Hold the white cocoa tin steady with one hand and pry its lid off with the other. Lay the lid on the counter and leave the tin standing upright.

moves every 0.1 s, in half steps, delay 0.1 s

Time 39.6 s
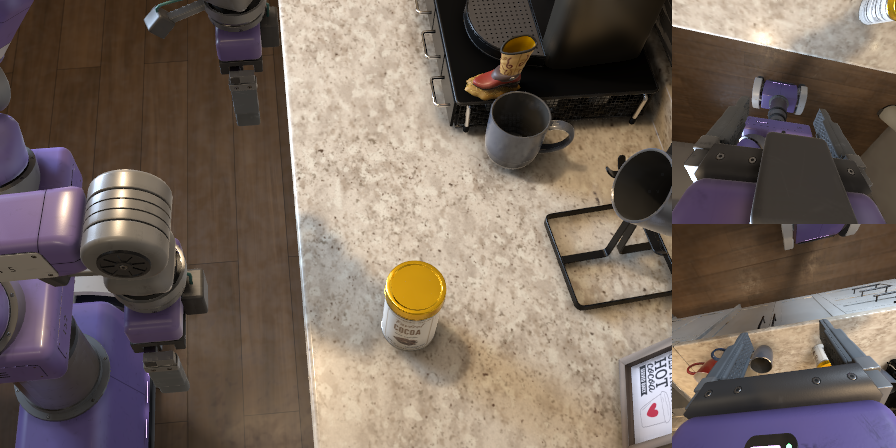C559 R457698334500600500490500599094e384657333 L471699421500600500510500401094e404664445

hold
R502504501501504498500 L503502499
R505508503500510496500 L505504496499504497500
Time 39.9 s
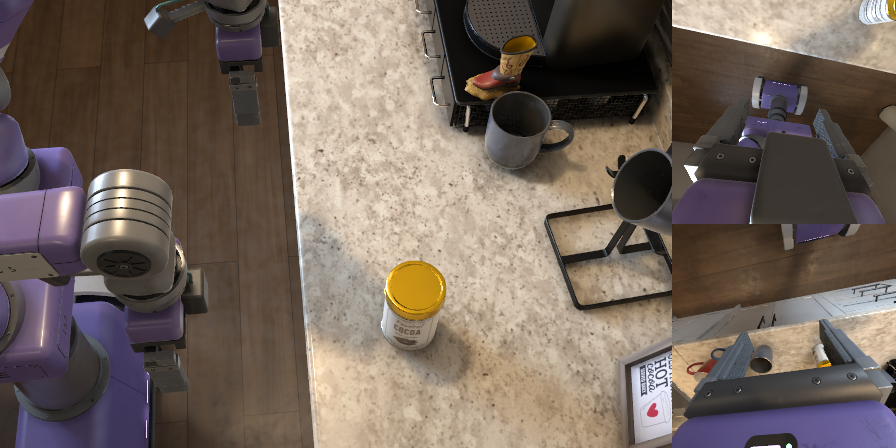C559 R457698335500600500490500599094e384657333 L471699421500600500510500401094e404664445

R515516506501520489500 L512510490501508494500
R524528510505532482500 L517516484501510489500
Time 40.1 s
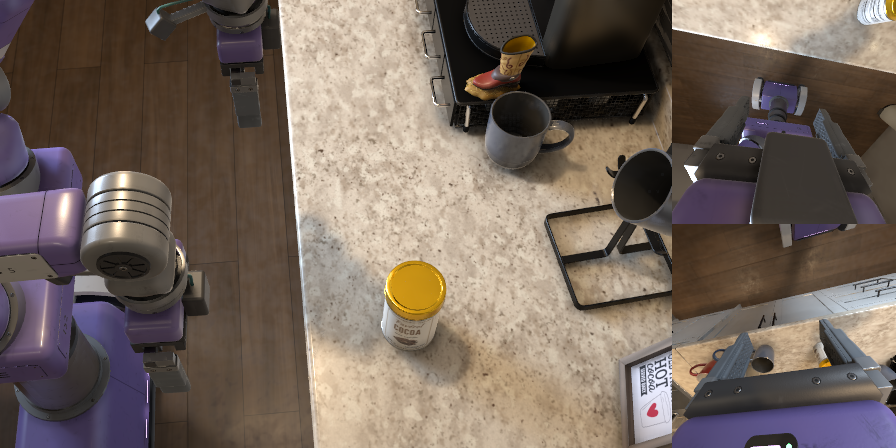C559 R458699335502600500495500600094e384657333 L471700420501600500509500400094e404664445

R533542515510548476500 L526524477501516485500
R542552518516562470500 L534530470499520481500
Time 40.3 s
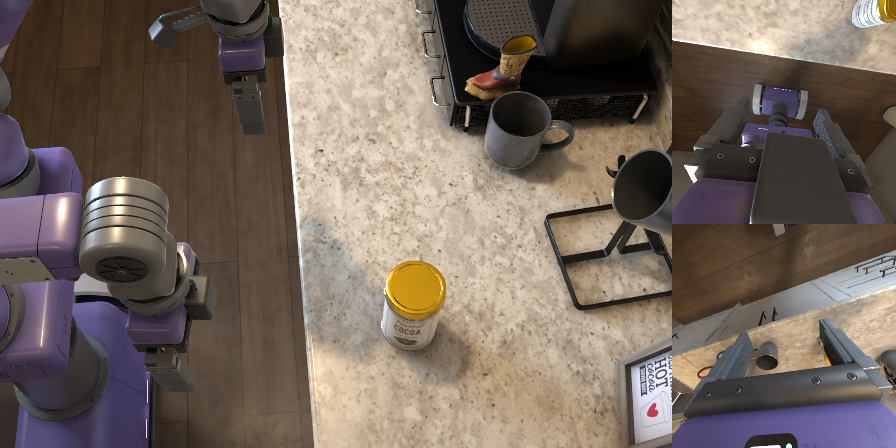C559 R461703336510600502508497600094e382656333 L474702418506600500504500400094e404664445

R551558523524572463500 L541536465498524478500
R556564527534578462500 L547540464497526476500
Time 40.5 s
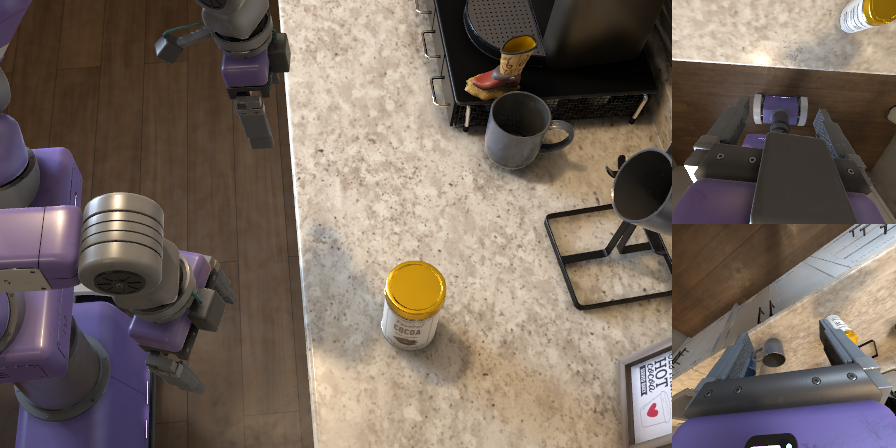C559 R466709338522597505531489594094e379656333 L477705415513599499496500400094e403664445

R557568528547580464500 L548542460497528476500
R559568529555578466500 L547542459495528475500
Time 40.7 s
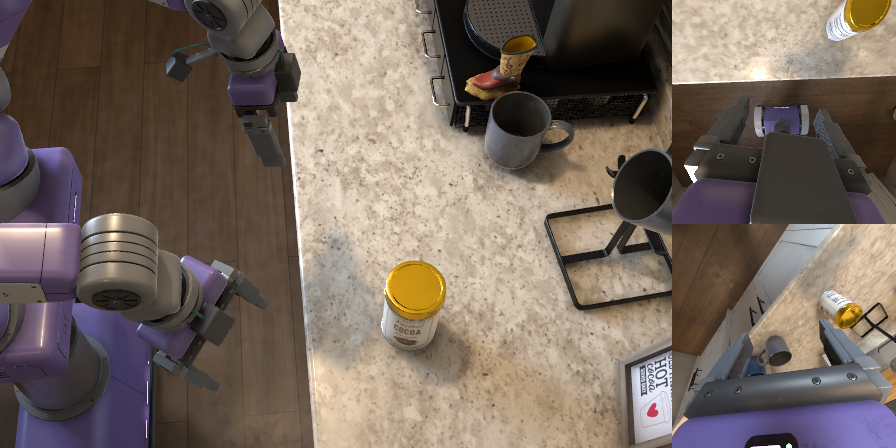C559 R472716342537592509554470579094e376656332 L483709411521598497486500401094e403664445

R556564527559570470500 L545540458493526476500
R550558529562560477500 L540534463492524477500
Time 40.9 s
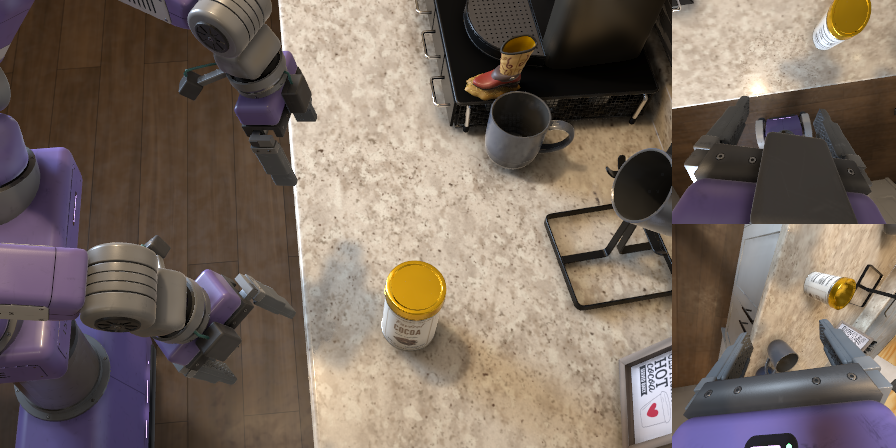C559 R478723345551585515568449553094e375656332 L487714406529595493476500403094e404664445

R544550523559550479500 L536530467494522481500
R533538515544536485500 L527522476496516486500
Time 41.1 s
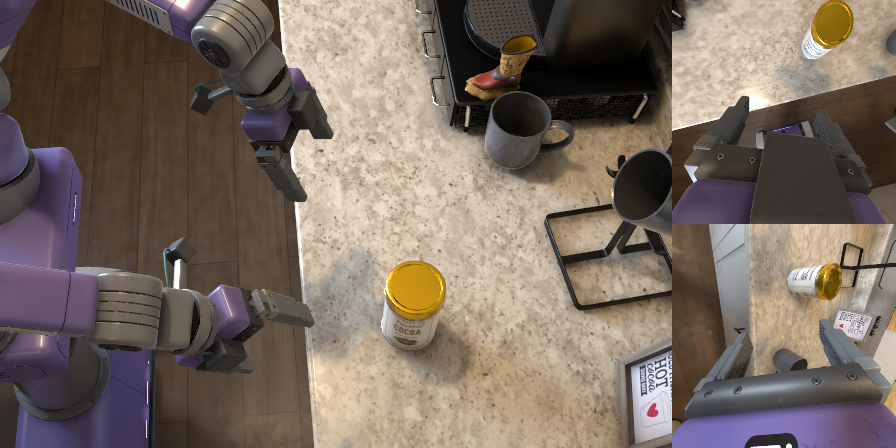C559 R483729348561576522572435525094e377656331 L492718403536593488468500405094e405665445

R520526509532522492500 L518516483496510491500
R516518508525516495500 L513512489496508491500
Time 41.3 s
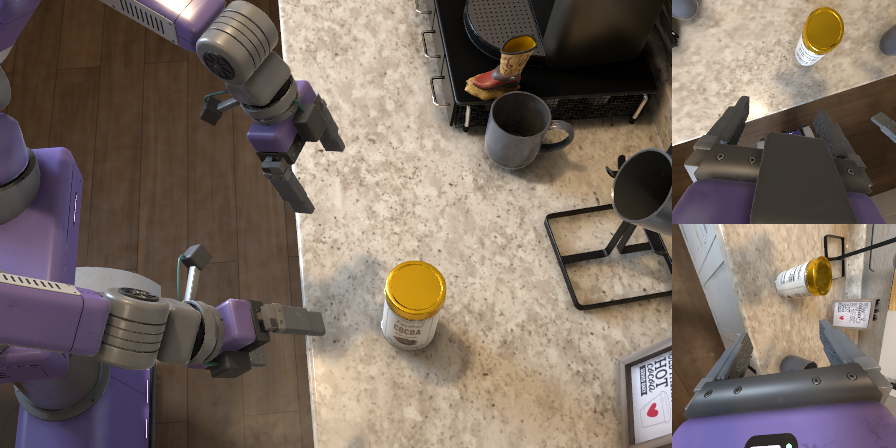C559 R486732349567570526571430507094e380657331 L494720400539591484463500407094e406665446

R515518510525514495500 L511512488496508491500
R517518511525514495500 L513510489497508494500
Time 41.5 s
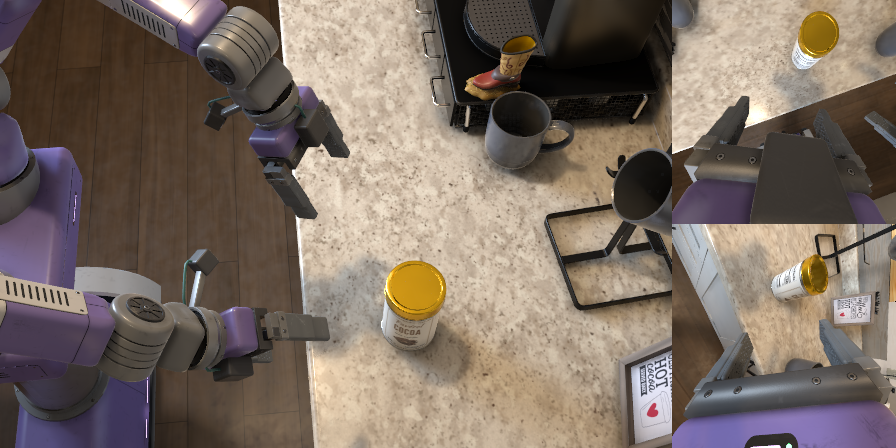C559 R488734350569566528570428497094e382657331 L496721399541589482460500408094e406666446

R517518507525516495500 L514510487497508494500
R518520509530516495500 L515512485497510494500
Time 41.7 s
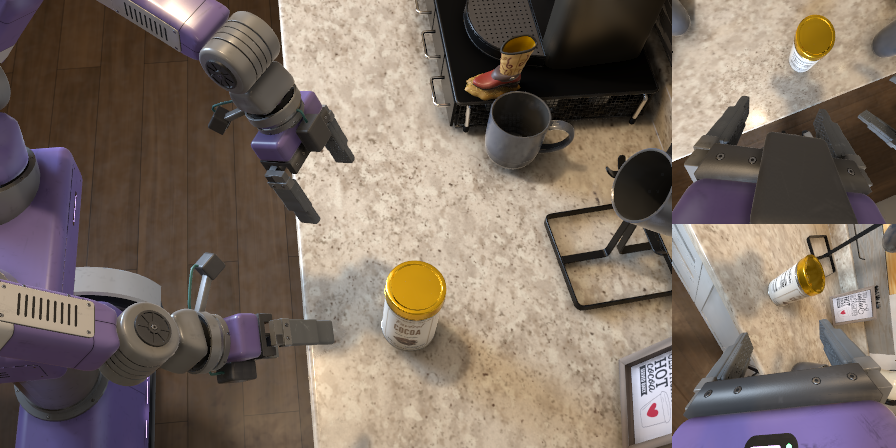C559 R489736351572563530568428486094e384658330 L497722398543588480457500410094e407666446

R520524513539516496500 L517516482496512491500
R525526513543518496500 L519518481494512490500
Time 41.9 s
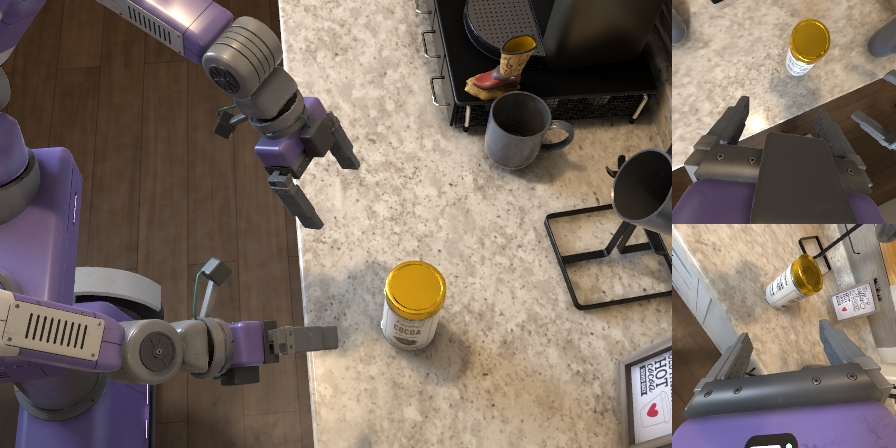C559 R491739352574558533566430474094e387659330 L499724396544587477454500411094e407667446

R527528512545520497500 L522520480494512490500
R526530514549520497500 L523520478492514489500
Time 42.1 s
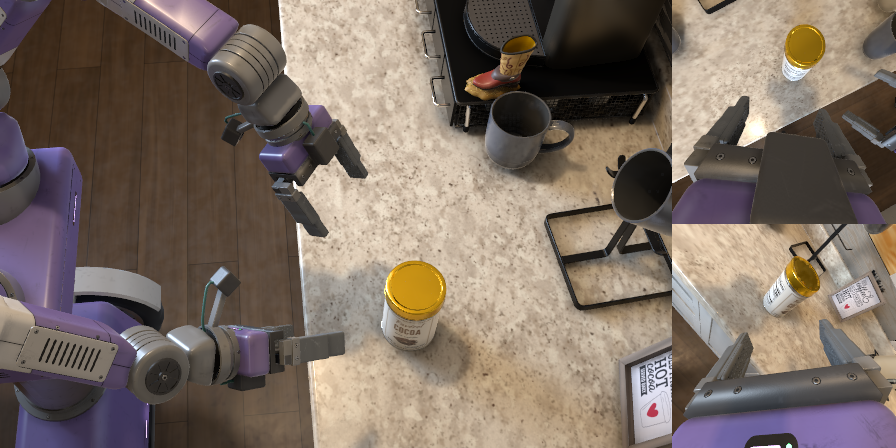C559 R494742354577552537563435459094e392661328 L501726394546584473450500414094e409668447

R534538518564520498500e569544473 L527524471491518486500
R539546521577520500500 L532530465490520485500
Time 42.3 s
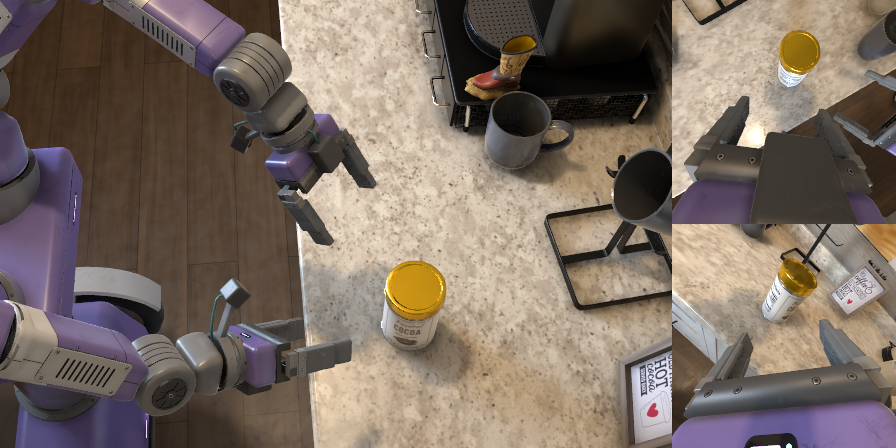C559 R497745356580544540559444442094e397663327 L504728392548581468445500416094e410669447

R538546518576514502500 L531530467489520487500
R531538519567508502500 L527524471489518487500
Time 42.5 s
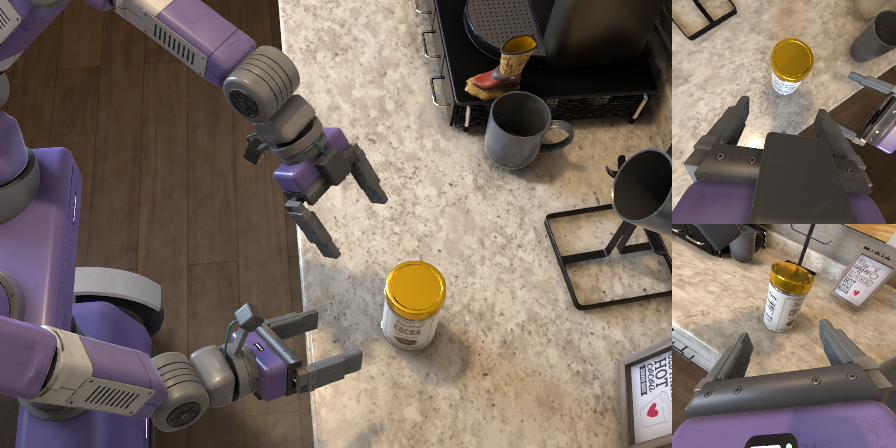C559 R501750358583532546555464425094e406670324 L507731388550578462439500421094e414672448

R521528516554506501500 L520516479490514488500
R517522511541504504500 L514514482493510492500
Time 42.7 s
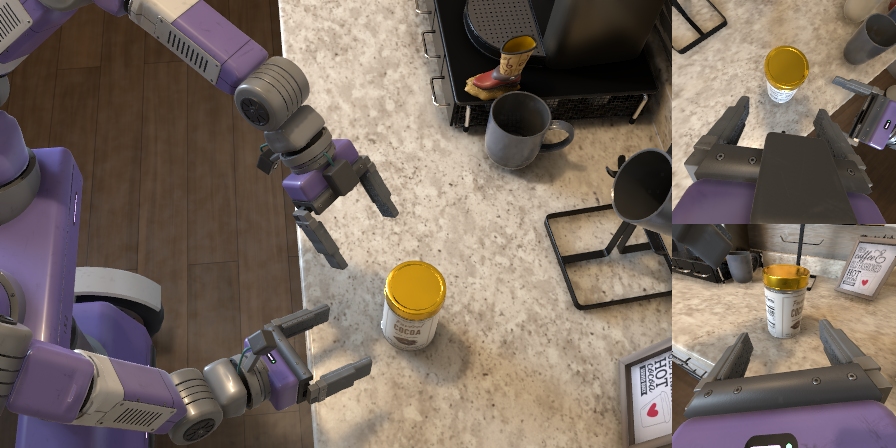C559 R504754360584522550553483417094e413677320 L510734385551574455434500425094e417675450

R511514508528500503500 L509510487496508495500
R507508504517500502500 L506506494
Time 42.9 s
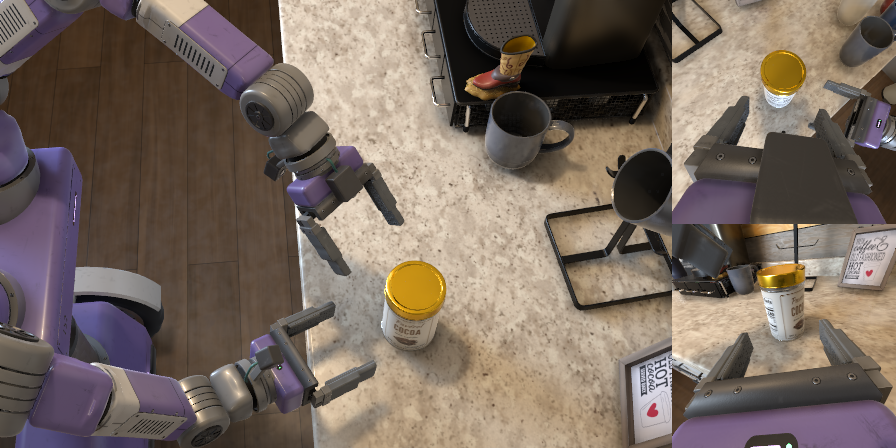C559 R506756361584516551553496415094e417683318 L511735383551572452432500427094e419677450

L501502498498502499500
L500500500
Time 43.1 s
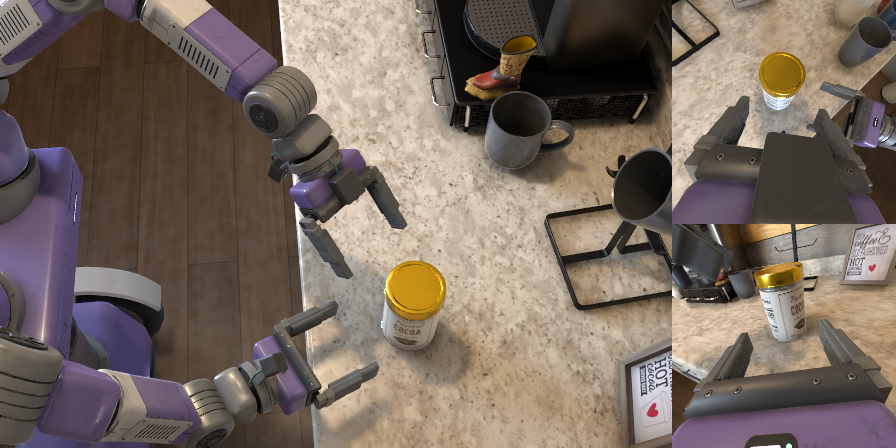C559 R506757361584514552553500415094e419685317 L512735383551571451431500428094e420678451

hold
hold
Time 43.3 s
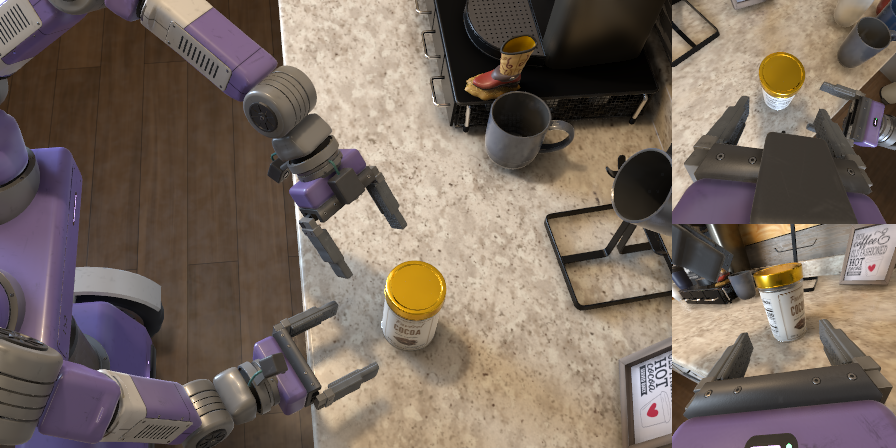C559 R506757361584514552552500415094e419685317 L512735383551571451430500428094e420679451

R512506507
R526510514
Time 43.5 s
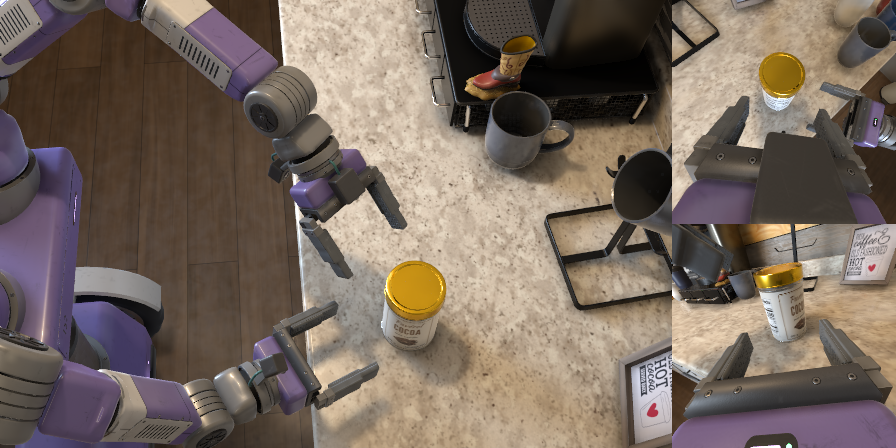C559 R506757361584514552552500415094e419685317 L512735383551571451430500428094e420679451

R549518526
R567520536
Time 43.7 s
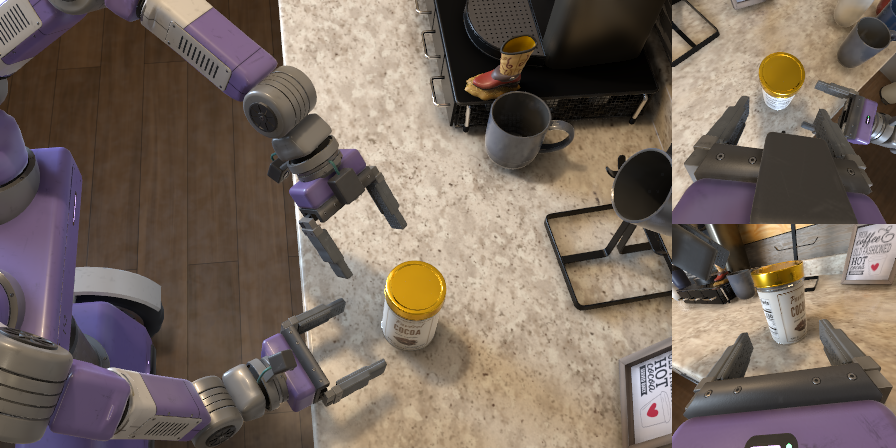C559 R510758363584514552553500415094e421687318 L512735383551571451430500428094e420679451

R573518541
R571514538500500500500
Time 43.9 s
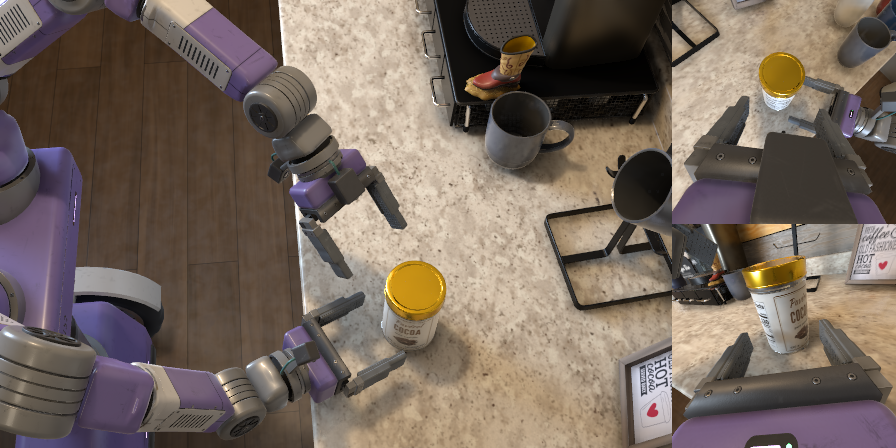C559 R518761367584514552553500415094e426691320 L512735383551571451430500428094e420679451

R559508534
R547504527500500500460
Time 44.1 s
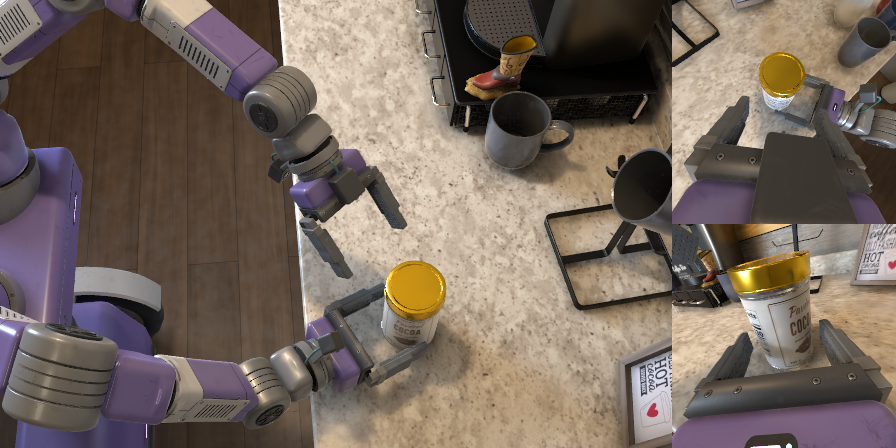C559 R525762371584514553553500415094e430695323 L512735383551571451430500428094e420679451

R531500519500500500460
R519500510500500500460
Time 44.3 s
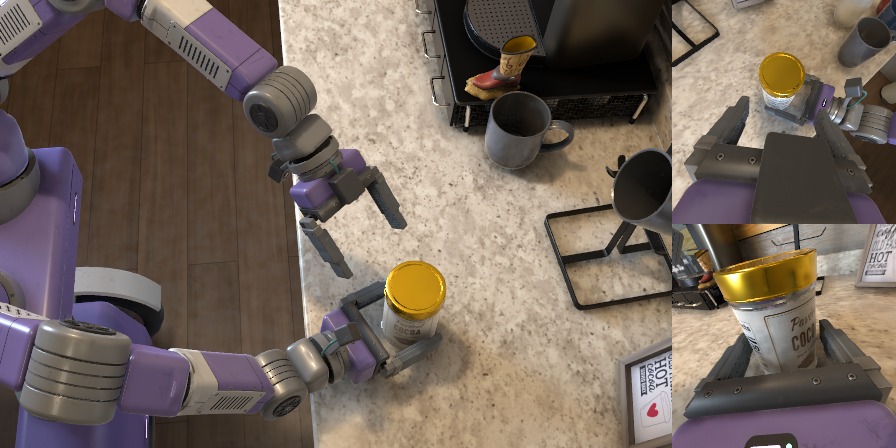C559 R529762374584514553553500415094e433697325 L512735383551571451430500428094e420679451

R509500505
hold
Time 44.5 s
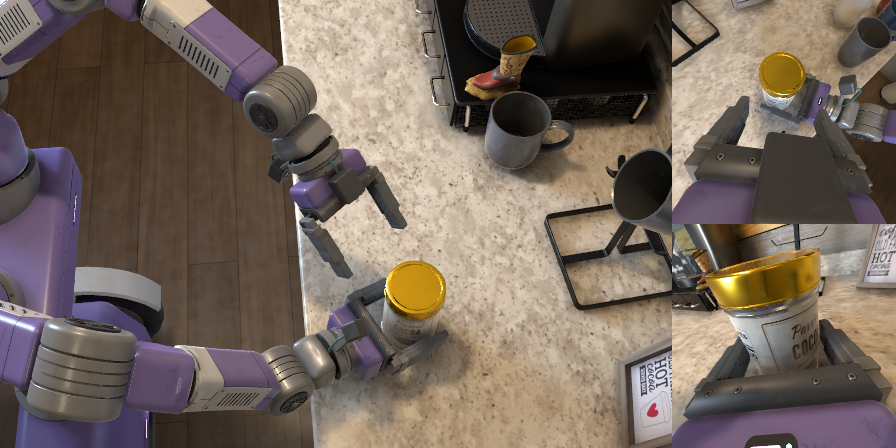C559 R531762375584514553553500415087e434699326 L512735383551571451430500428094e420679451

R500500500500500500460
R500500500500500500490
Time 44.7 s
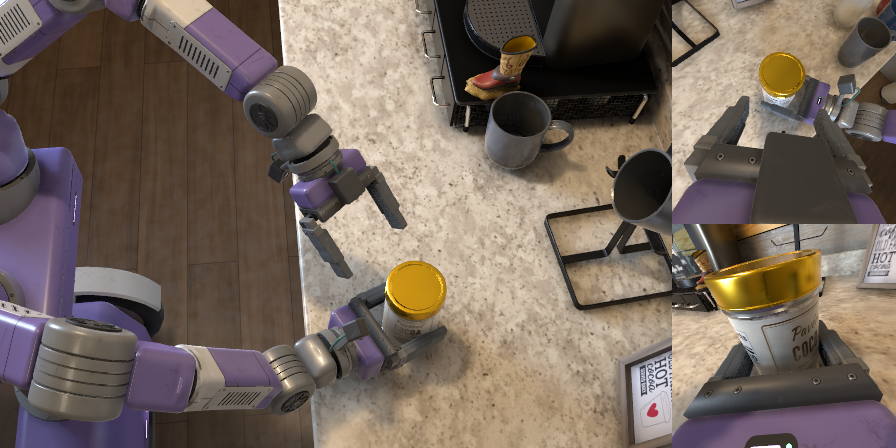C559 R531762375584514553553500415081e434699327 L512735383551571451430500428094e420679451

R500500500500500500490
R500500500500500500490
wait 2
L508506498
L518514492
L533522481
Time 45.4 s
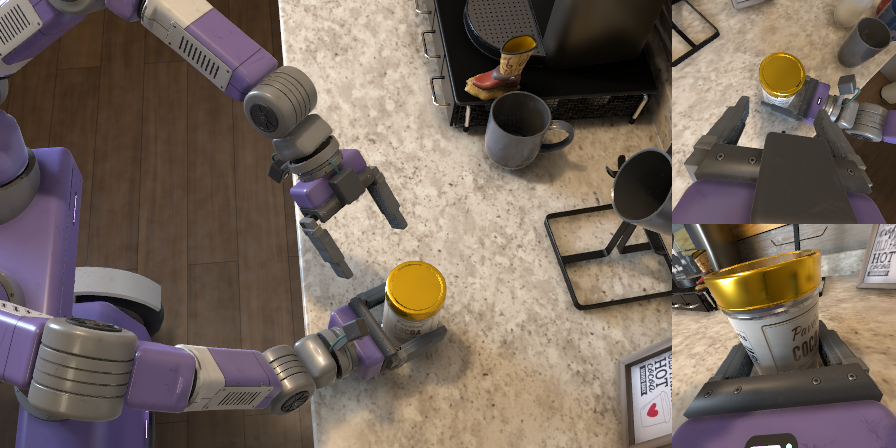C559 R531762375584514553553500415081e434699327 L512736383551571451430500428094e420679451

L544526469
L548524460
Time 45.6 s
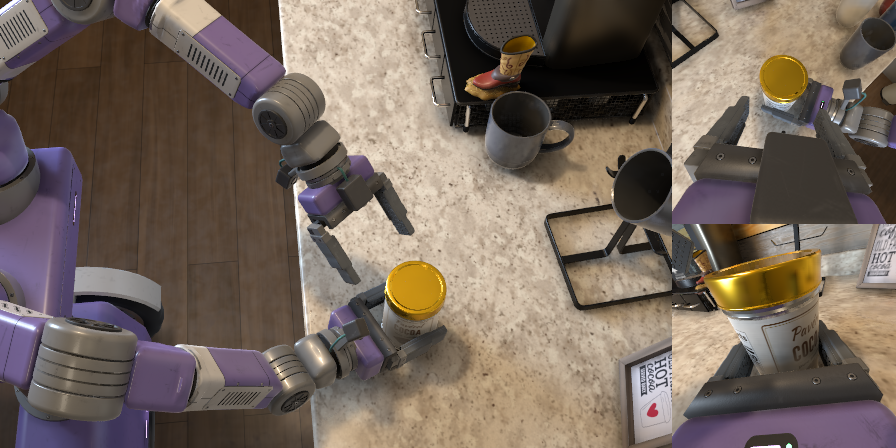C559 R531762375584514552553500415081e434699327 L515738381551571451430500428094e423682449

L545516458
L538510463
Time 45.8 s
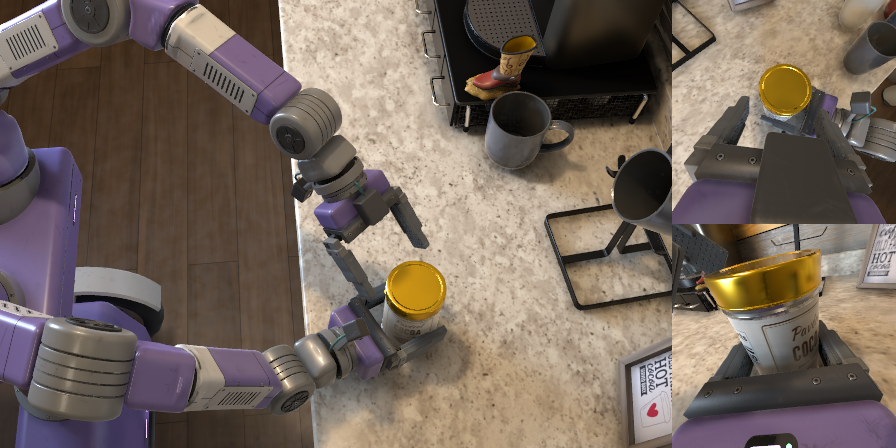C559 R531762375584514552553500415081e434699327 L521741377551571451430500428094e427688444

L529504470500500500480
L519502481
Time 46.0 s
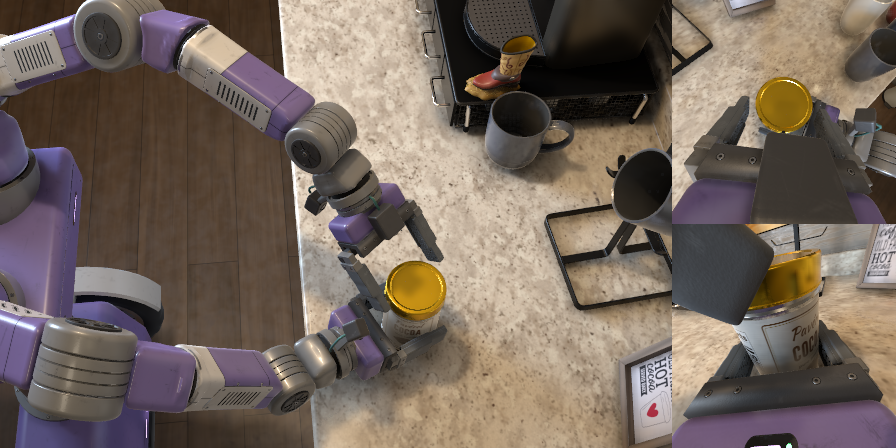C559 R531762375584514552553500415081e434699327 L525742373551571451430500428094e430694438

R500500500 L511500488
L506500494
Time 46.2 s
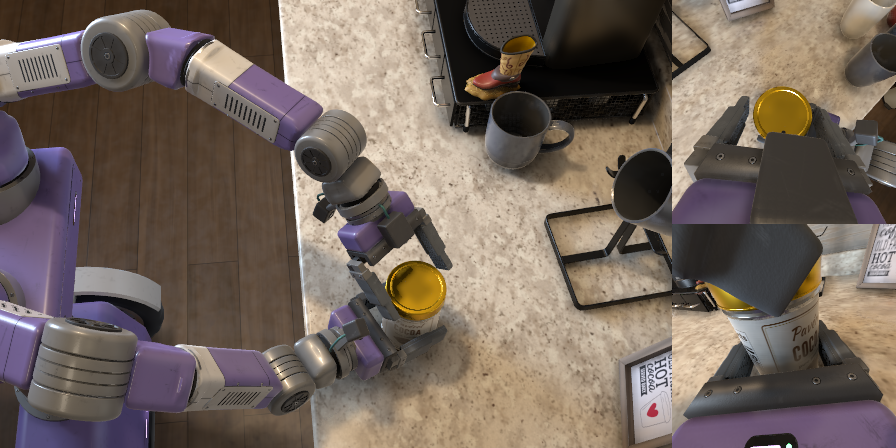C559 R531762375584514553553500415081e434699327 L527742371550571451430500428094e432698435

hold
hold
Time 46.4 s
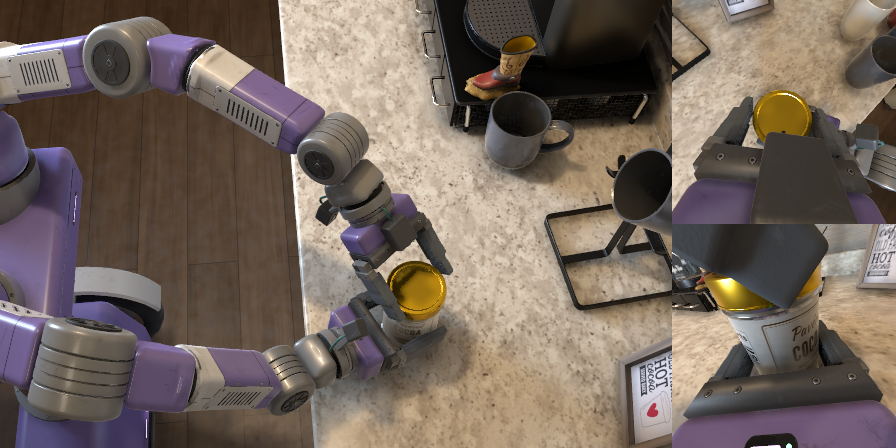C559 R531762375584514552553500415081e434699327 L528742370550571451430500428084e432699434

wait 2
L501498498497500501500
L501496498495500504500
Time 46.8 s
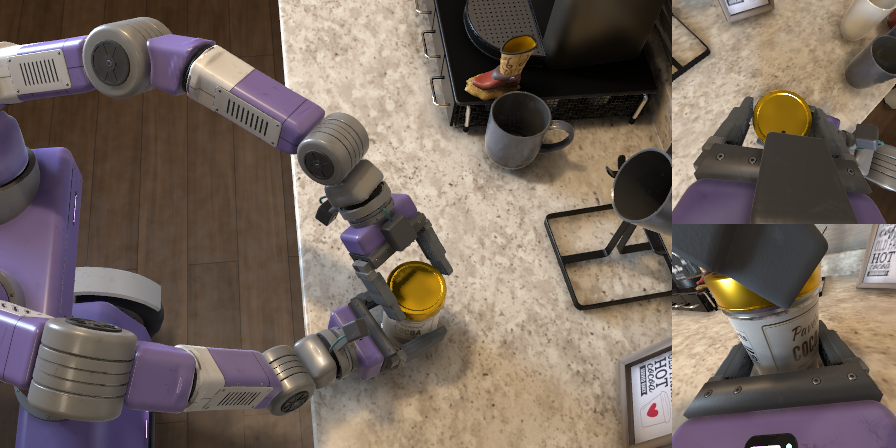C559 R531762375584514552553500415081e434699327 L528742370551571451430500428084e432699434

L501492498493500505500
L499486497492500507500
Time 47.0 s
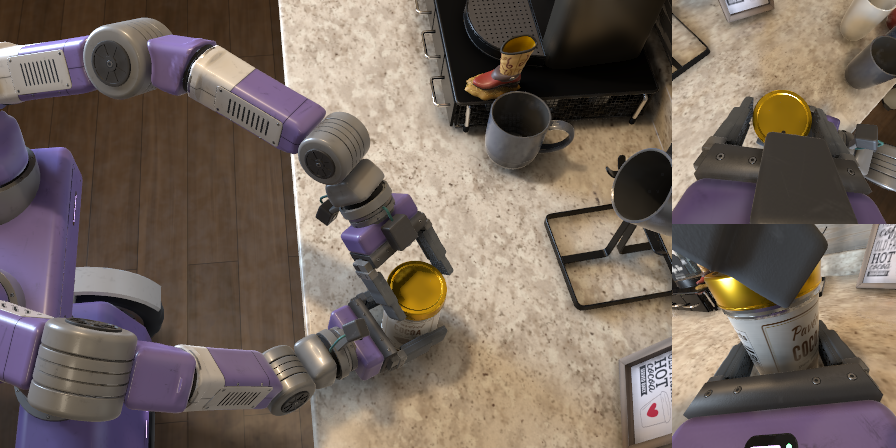C559 R531762375584514552553500415081e434699327 L528742370550571451430499428084e432699434

L499480497492500507500
L497472496490500506500
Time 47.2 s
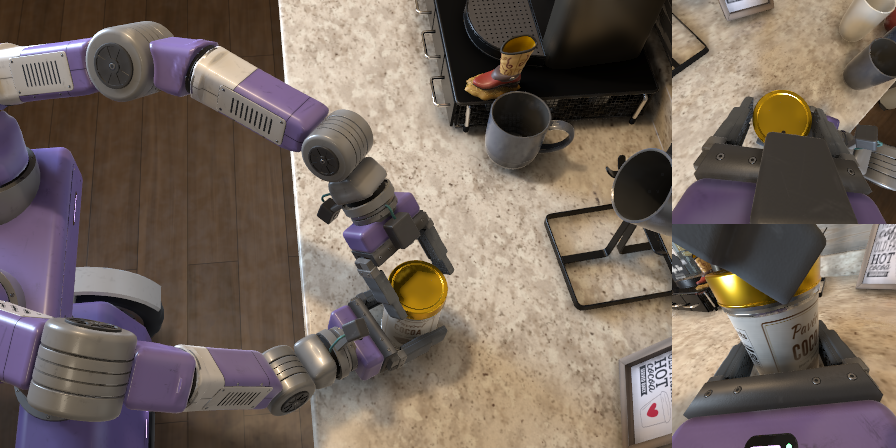C559 R531762375584514552553500415081e434698327 L528742370548571450430496428084e433700433

L502480501
L502478501500500500500
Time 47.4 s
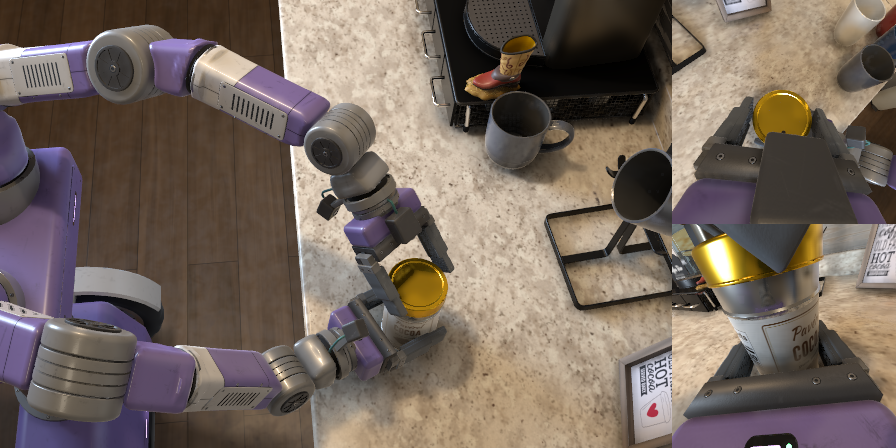C559 R531762375584514552553500415081e434699327 L528739370547571447431492428084e433701433

L498478499504500497500
L500482500505500496500
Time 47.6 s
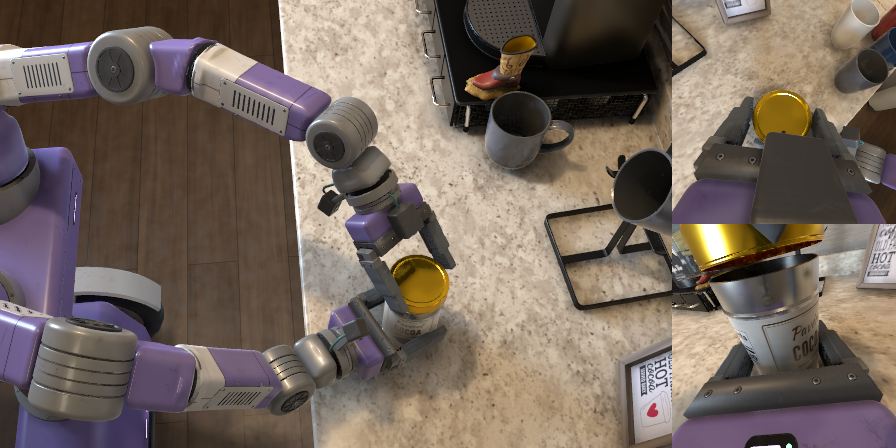C559 R531762375584514552553500415081e434699327 L528736370547571447431492429084e433701432

hold
hold
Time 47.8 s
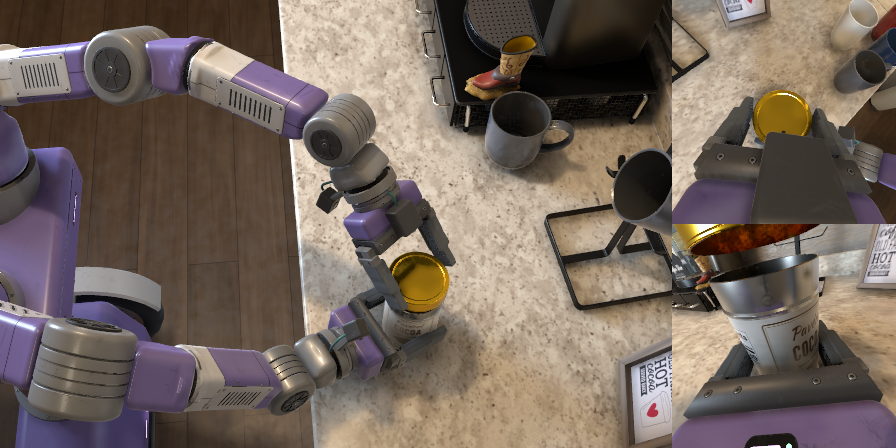C559 R531762375584514553553500415081e434699327 L528734370548571448431494428084e432700432

L500500500
hold
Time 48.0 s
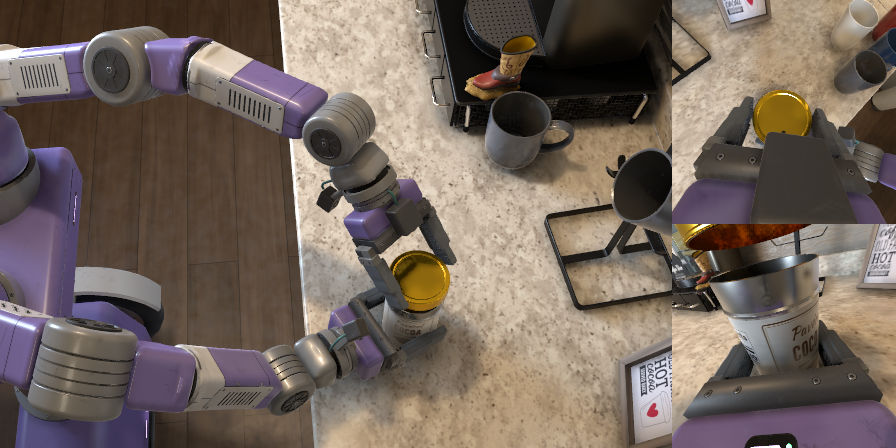C559 R531762375584514553553500415081e434699327 L528734370548571448430494428084e432700431

L499498502
L502498510
L505498525500498500500
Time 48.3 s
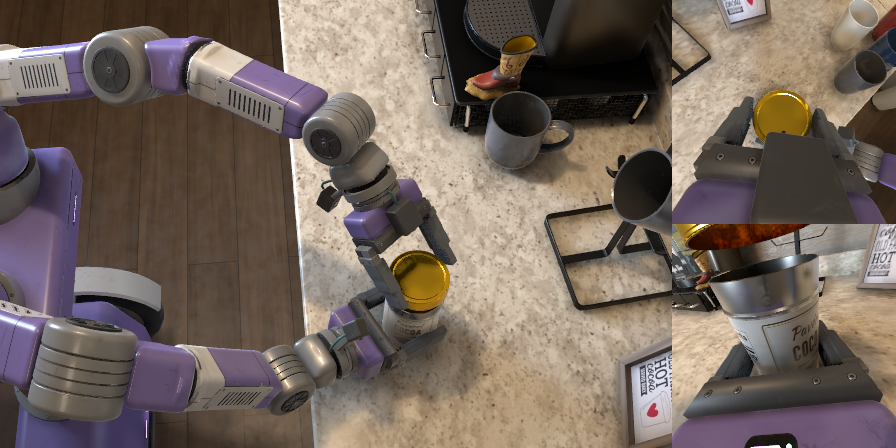C559 R531762375584514553553500415081e434699327 L528734370548571448430494428084e432700432

L509498548501496498500
L512496572
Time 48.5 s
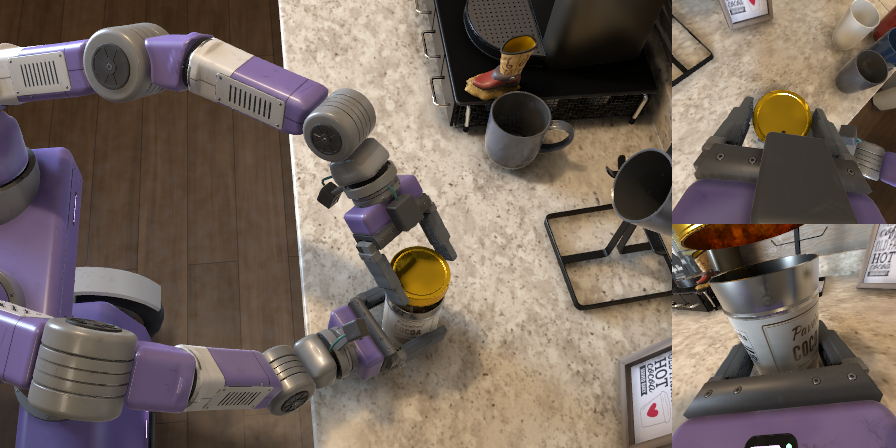C559 R531762375584514553553500415081e434699327 L528734372548571448431495428084e432699433

L515500594503496499500
L518508607503496499500
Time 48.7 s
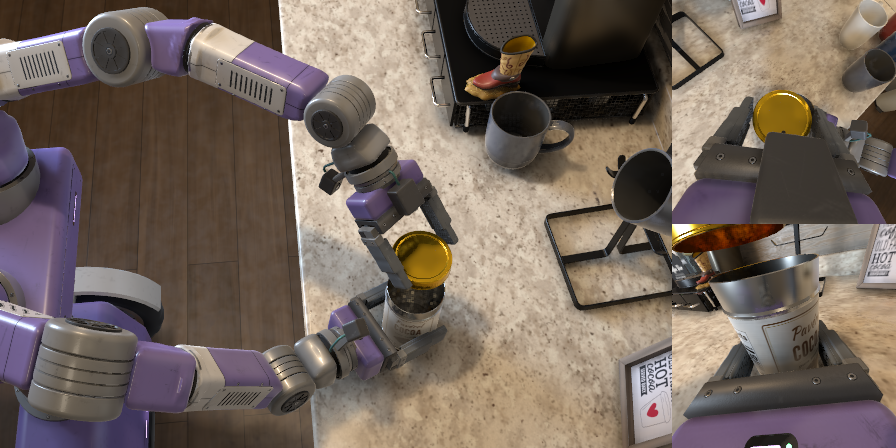C559 R531762375584514553553500415081e434699327 L529733379550571449432496427084e432697439

L517528609504494497500
L516548602502494496500
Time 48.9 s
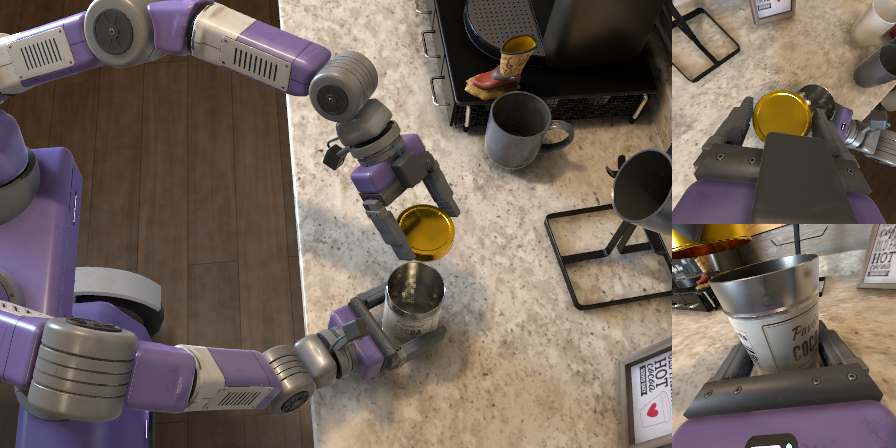C559 R531762375584514553553500415081e434699327 L531734391551571451433497426084e431695446

L512570579501494498500
L508586557503496499500
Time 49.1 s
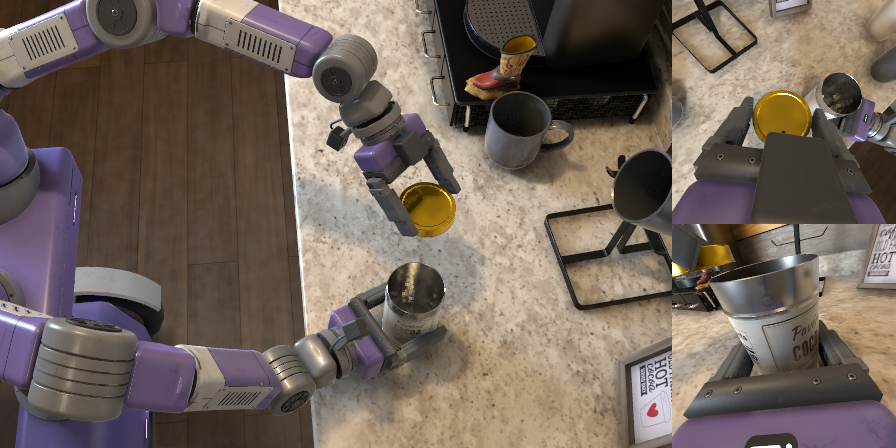C559 R531762375584514553553500415081e434699327 L533739402553571453435498424084e431695453

L505590532503496499500
L503584520
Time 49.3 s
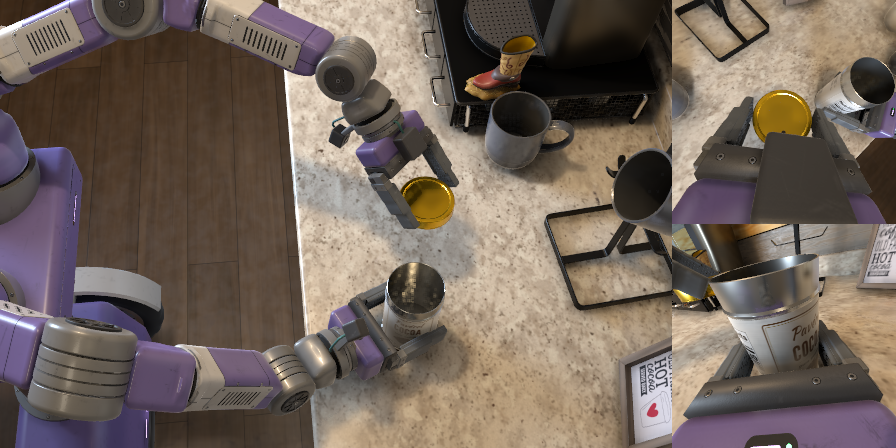C559 R531762375584514553553500415081e434699327 L534748408554571454436499423084e431697458

L502572510501498498500
L502562505
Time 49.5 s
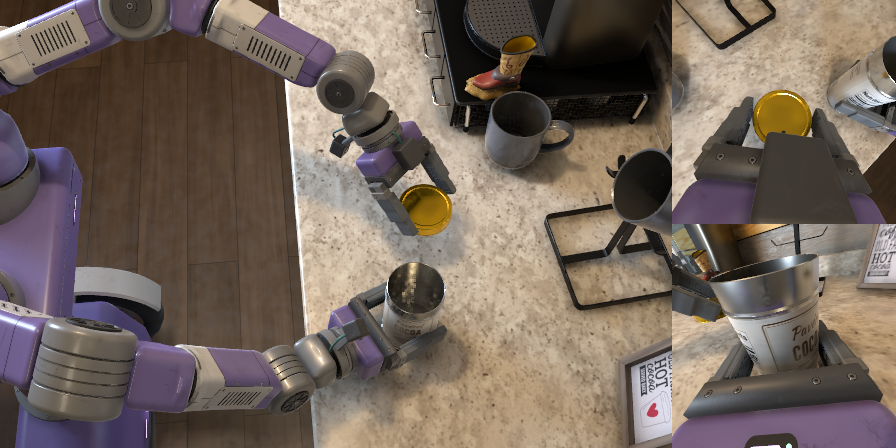C559 R531762375584514553553500415081e434699327 L534757410554571455437499423084e432700460

L501550503
L499540502
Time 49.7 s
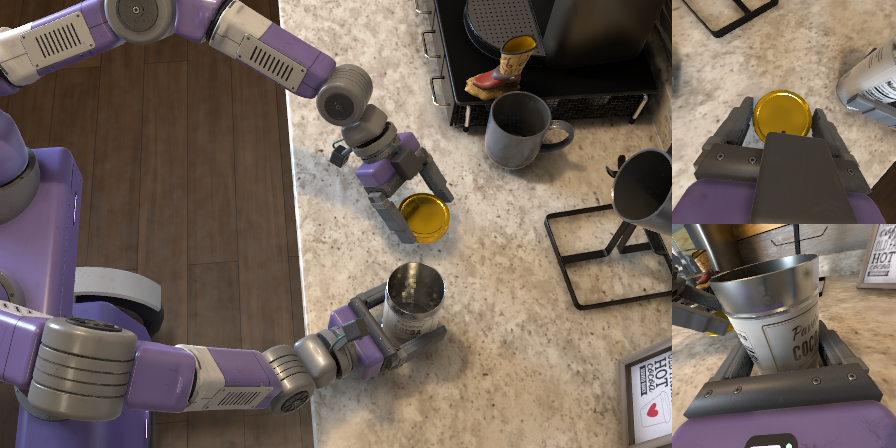C559 R531762375584514553553500415081e434699327 L534764411555571455437500422084e433703460

L500526500
R500500500500500500513 L501516498500500500510
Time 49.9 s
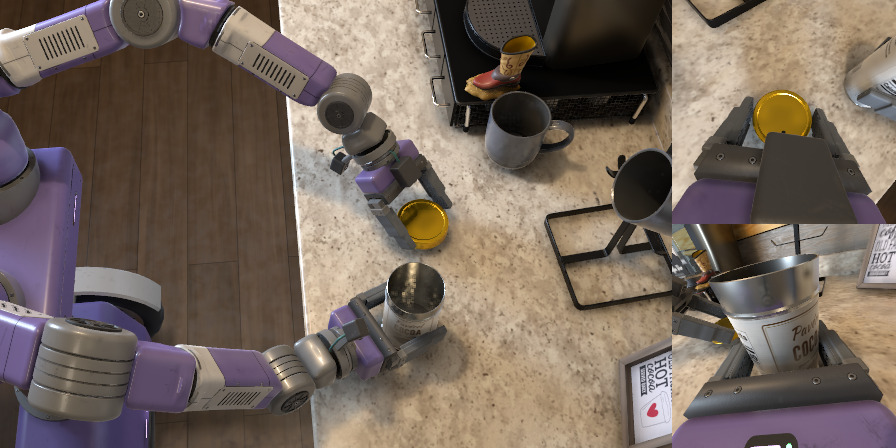C559 R531762375584514553553500415081e434699327 L534768411555571455437500422084e434705461

L500506500
hold
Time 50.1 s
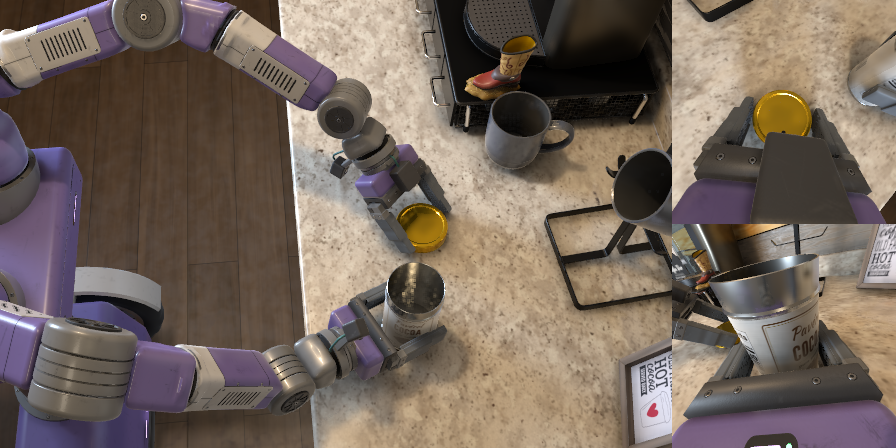C559 R531762375584514553553500415081e434699327 L534770411555570455437500422084e434706461

hold
hold
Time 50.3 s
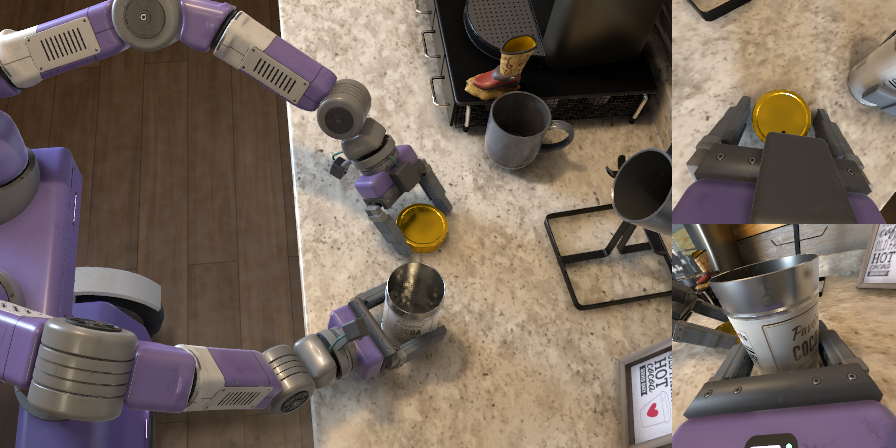C559 R531762375584514552553500415081e434699327 L534770411555570455437500422093e434706461

hold
hold
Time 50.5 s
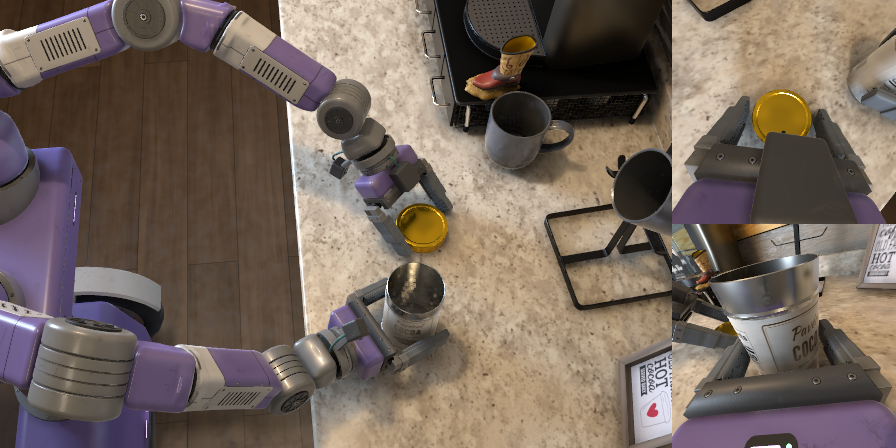C559 R531762375584514553553500415094e434699327 L534770411555570455437500422093e434706461

hold
R488500493 L498488504
R474496484 L492472507
